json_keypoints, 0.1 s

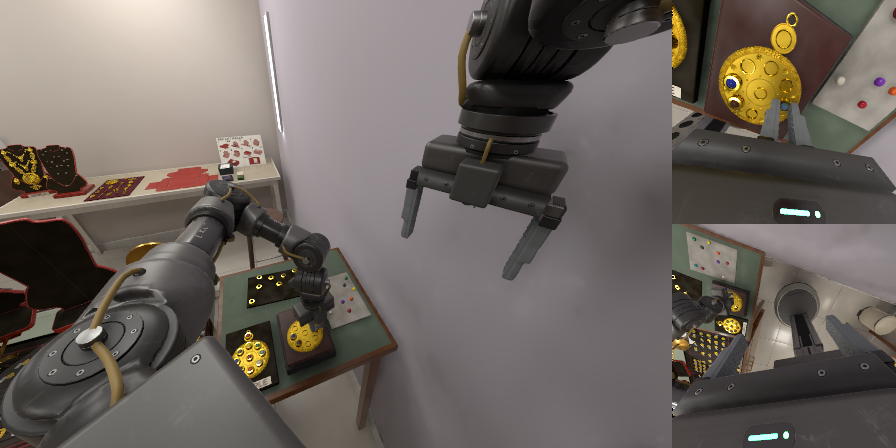R 376 73 539, 0 0 -100, 0 -100 0, 110. L 387 350 70, 1 0 -100, 96 -28 1, 13. Base. Camera 115 53 716, 65 52 -56, 62 -78 0
{"right": {"points": [375.9, 72.6, 658.8, 376.2, 137.8, 538.9, 376.2, 7.8, 538.7]}, "left": {"points": [386.1, 348.9, 189.7, 402.8, 344.9, 69.9, 371.4, 354.1, 69.7]}, "base": [0.0, 0.0, 0.000]}

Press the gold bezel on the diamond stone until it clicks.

{"right": {"points": [379.7, 75.0, 658.5, 379.7, 140.0, 538.5, 379.7, 10.0, 538.5]}, "left": {"points": [388.6, 349.7, 191.6, 408.8, 343.9, 71.6, 368.6, 355.3, 71.5]}, "base": [0.0, 0.0, -0.001]}
